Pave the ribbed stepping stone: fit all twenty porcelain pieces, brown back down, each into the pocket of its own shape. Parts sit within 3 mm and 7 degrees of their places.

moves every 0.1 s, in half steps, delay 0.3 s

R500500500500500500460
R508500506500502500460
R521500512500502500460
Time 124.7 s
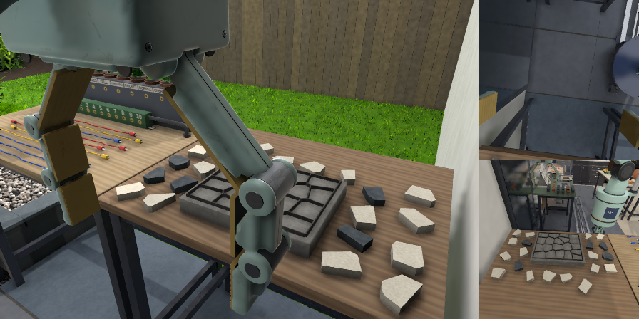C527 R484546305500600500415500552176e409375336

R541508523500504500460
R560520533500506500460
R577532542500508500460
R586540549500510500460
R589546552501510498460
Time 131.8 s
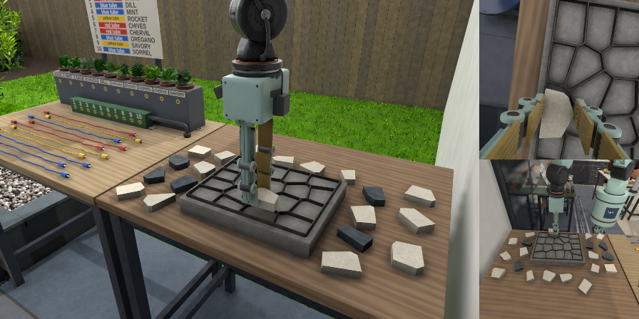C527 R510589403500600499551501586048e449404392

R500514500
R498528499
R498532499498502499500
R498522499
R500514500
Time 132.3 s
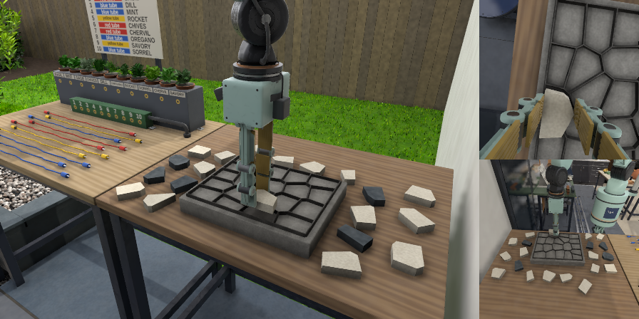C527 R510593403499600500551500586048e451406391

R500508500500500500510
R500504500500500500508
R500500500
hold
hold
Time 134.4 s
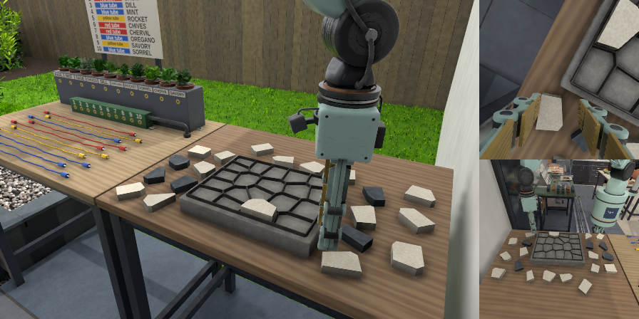C527 R545597372498600501517499599060e468426370

R501506498498500496500
hold
hold
R497514503500498500500
R497524507
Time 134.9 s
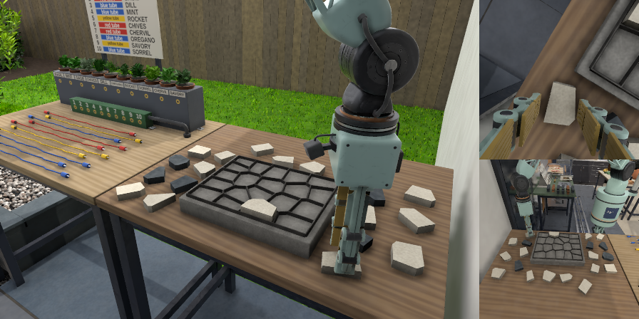C527 R548602369500600500514500599060e470429369

R498524506
R497514503498500499477
R500506500
R500504500
R500502500
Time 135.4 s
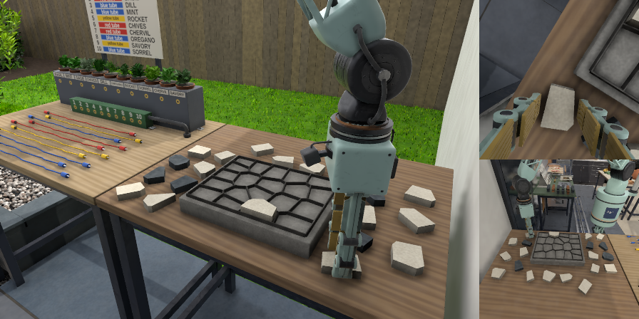C527 R547606370500600500513500599060e472431370

hold
hold
R500486500500498500500
R500468503500494500500
R501442518500476500500
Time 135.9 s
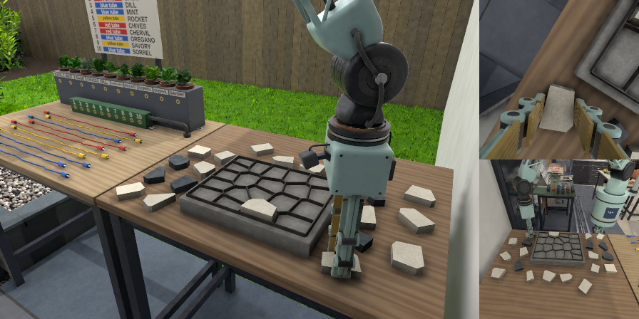C527 R547607370500600500513500599047e472431370

R505428535500454500500
R506434553499432502500
R507448562500418503500
R508464566500412503500
R508472566502410501500
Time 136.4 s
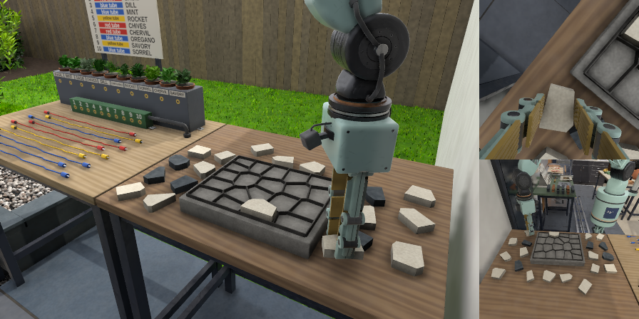C527 R548594375501600500487500599047e466422374

R508478566501412498500
R505482563501414498500
R505486563503414500500
R508492563503414500500
R507494565502414501500
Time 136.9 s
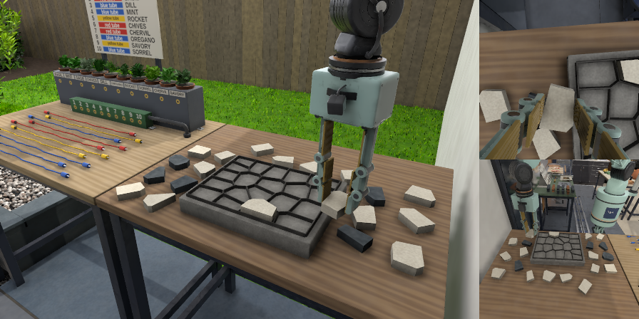C527 R550585395500600499413501549047e464420385

R505496563500416500500
R508500563501416498500
R507504562503414500500
R505508563503414500500
R507510562503418500500
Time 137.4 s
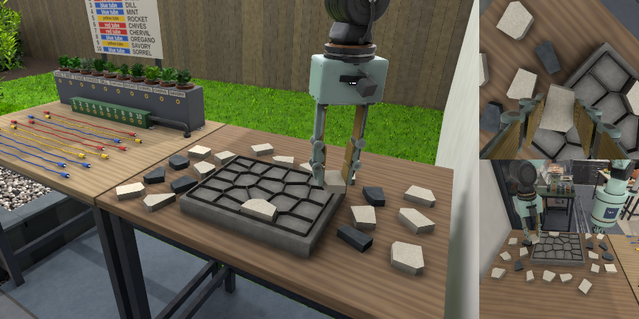C527 R552583411500600499403500477047e464423395

R506514556503424500500
R505520545503438500500
R502524530501460498500
R501518514501480498500
R501506506
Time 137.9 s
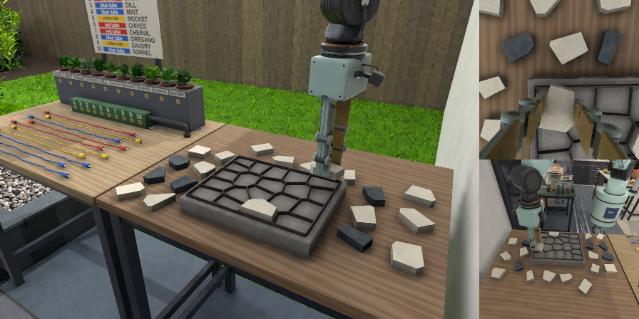C527 R554586427499600500446499416047e466429404

hold
hold
R500514500501498498500
R499528502
R499530502
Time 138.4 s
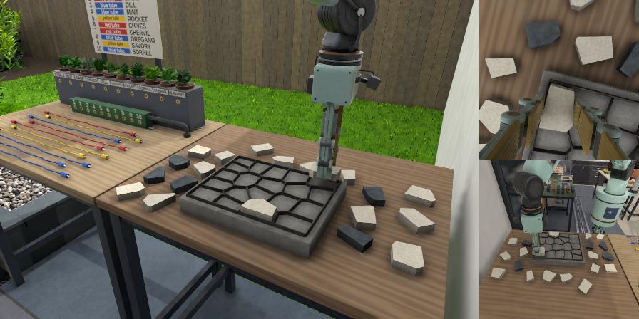C527 R554590430499600500458500409047e466430406

R497520500
R499512502
R500508500500500500510
R500504500500500500508
hold
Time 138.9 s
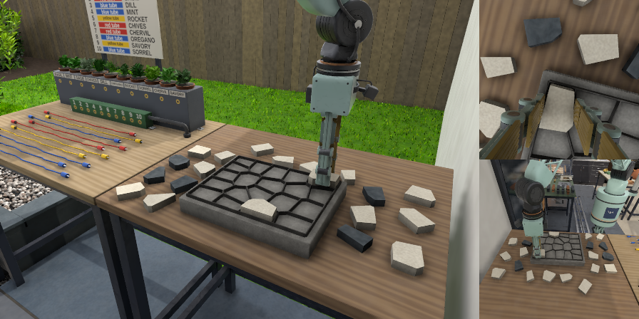C527 R554596431500600501459501409047e468433406

hold
hold
hold
R500482500
R504466498500504500523
R528456497502526504500
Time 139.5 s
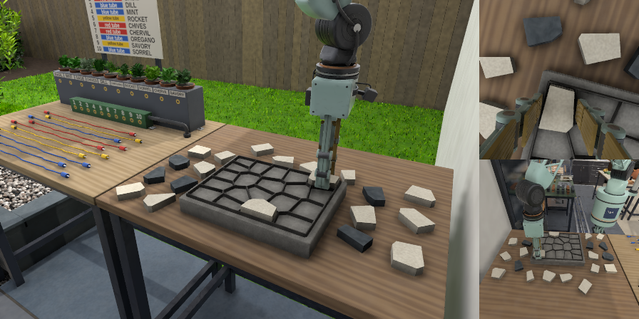C527 R554597431500600501459501409056e468434406

R559460497503552505500
R585476494505574507500
R595486494507588508500
R603500493511592506500
R600508494510590503500
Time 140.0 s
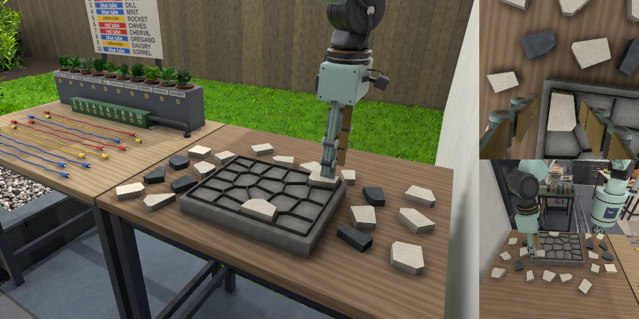C527 R562587430498600502436501423079e471437403

R597512494511588499500
R597518494511586496500
R595524494509586495500
R593530493509584492500
R589540495509576492500
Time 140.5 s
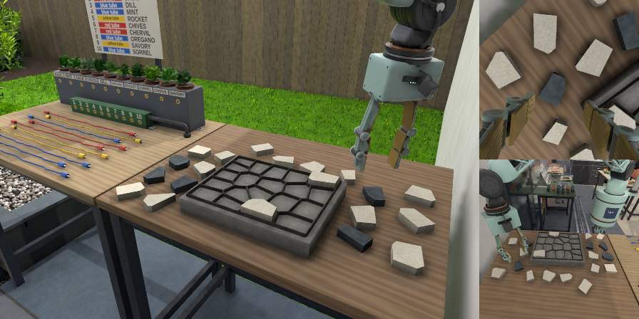C527 R588587428498599512400498497079e484461397

R578548496508568491500
R558552498506552489500
R533542501503528493500
R516526500502510494500
hold
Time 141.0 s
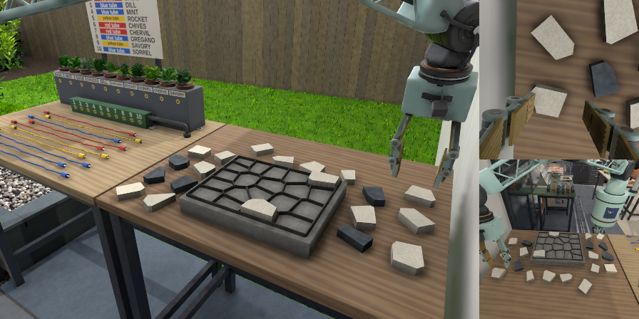C527 R610597426510598515422498562079e490483395

R503502500
hold
hold
hold
R500512500
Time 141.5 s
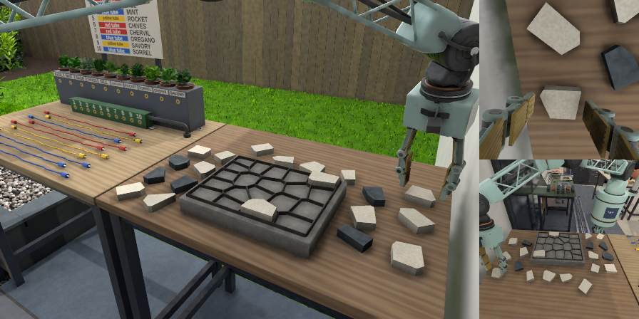C527 R614601426514598515427500568079e490484395

R500526500
R500526500
R500514500498500499477
R500504500
R500504500500500500500
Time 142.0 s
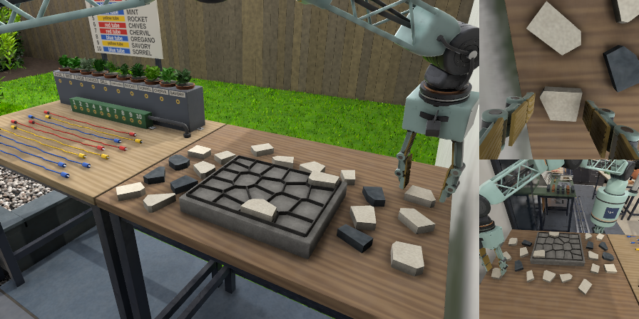C527 R614605426514598515427500568079e491487395

hold
hold
hold
R492490501500504500500
R482476503500508500500
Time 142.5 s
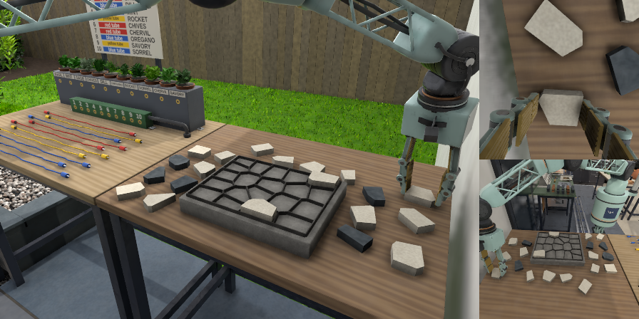C527 R614606426514598515427500568066e491487395

R462462505500518500500
R441458509500528500500
R423458512499536502500
R412460514497542503500
R403468515498546506500
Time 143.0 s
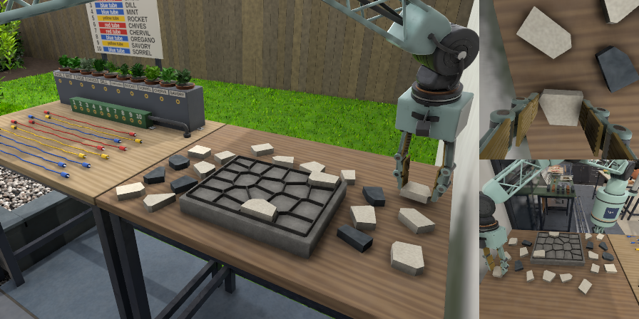C527 R608602427517598514435500576066e486467396

R397470517499548507500
R392472516499550507500
R395476515497550507500
R398480515497550507500
R399482516498550509500
